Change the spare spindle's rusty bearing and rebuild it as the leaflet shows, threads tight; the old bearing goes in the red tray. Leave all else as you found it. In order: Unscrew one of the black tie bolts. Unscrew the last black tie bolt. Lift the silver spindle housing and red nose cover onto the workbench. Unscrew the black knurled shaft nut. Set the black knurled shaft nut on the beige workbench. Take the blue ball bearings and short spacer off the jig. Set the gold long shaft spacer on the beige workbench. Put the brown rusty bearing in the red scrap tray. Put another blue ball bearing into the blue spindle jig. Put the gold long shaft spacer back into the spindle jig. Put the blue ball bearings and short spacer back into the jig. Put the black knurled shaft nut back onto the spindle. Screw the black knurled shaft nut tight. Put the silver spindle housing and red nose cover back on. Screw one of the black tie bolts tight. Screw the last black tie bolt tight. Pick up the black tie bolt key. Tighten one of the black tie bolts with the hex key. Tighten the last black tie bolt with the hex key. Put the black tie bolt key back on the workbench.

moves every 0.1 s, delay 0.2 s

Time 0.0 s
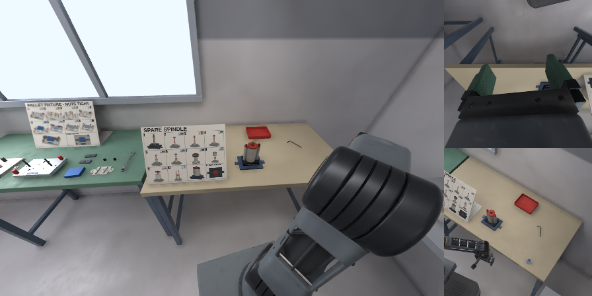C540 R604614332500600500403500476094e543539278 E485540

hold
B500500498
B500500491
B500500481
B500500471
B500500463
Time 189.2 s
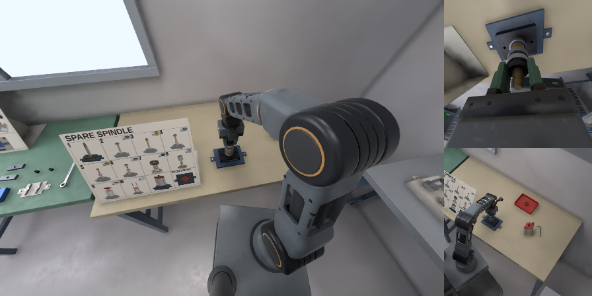C554 R510626353500600500599500515034e537537283 E505554

R499500501500557500500
R499500501500557500500
R499500501500558500500
R499501501500557500500
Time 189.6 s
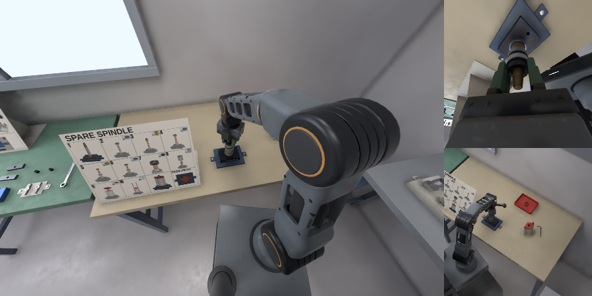C554 R510626353500600500583500445034e537537283 E505554

R499501501500558500500
R499501501500557500500
R499501501500558500500
R499501501500558500500
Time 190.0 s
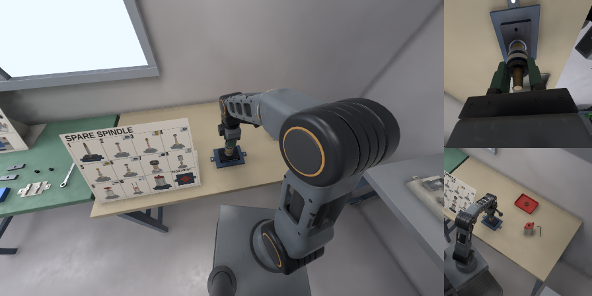C554 R510626353500600500515500401034e537537283 E505554

R499501501500558500500
R499501501500557500500
R499501501500558500500
R499501501500558500500
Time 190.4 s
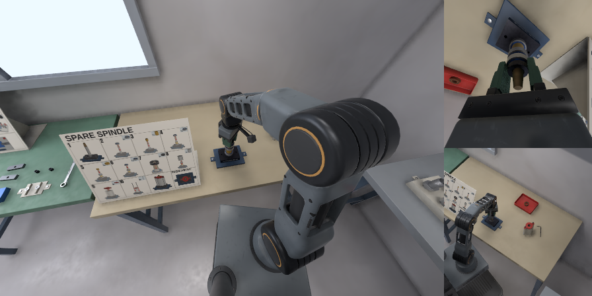C554 R510626353500600500437500423034e537537283 E505554

R499501501500558500500
R499501501500558500500
R499501501500557500500
R499501501500557500500
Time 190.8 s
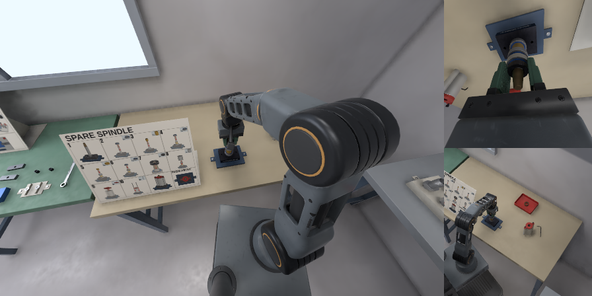C554 R510626353500600500400500496034e537537283 E505554

R499501501500558500500
R499501501500558500500
R499501501500557500500
R499501501500557500500
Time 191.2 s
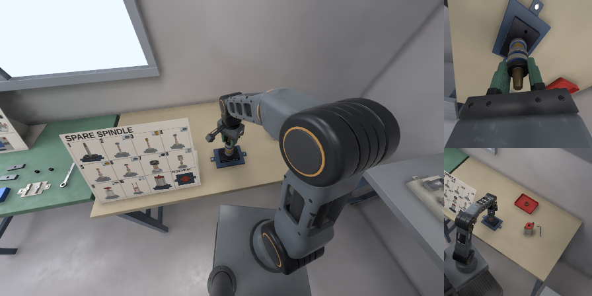C554 R510626353500600500430500571034e537537283 E505554

R499501501500558500500
R499501501500558500500
R499501501500559500510
R499501501500557500508
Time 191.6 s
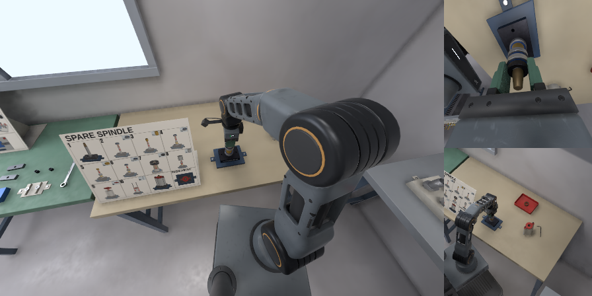C554 R510626353500600500505500600034e537537283 E505554

R499501501500549500500
R499501500500511500500
R500500500500469500500
R500500500500448500500
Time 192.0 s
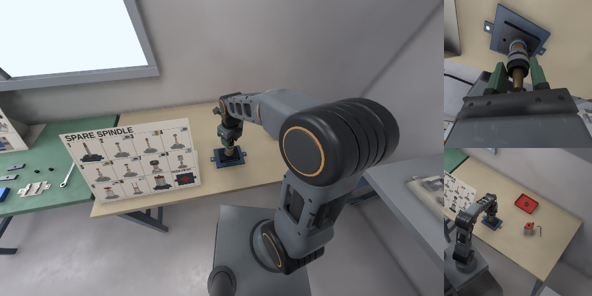C554 R510626353500600500575500566043e537537283 E505554

R500500500500445500500
R500500500500444500500
R500499500500443500500
R500500500500443500500
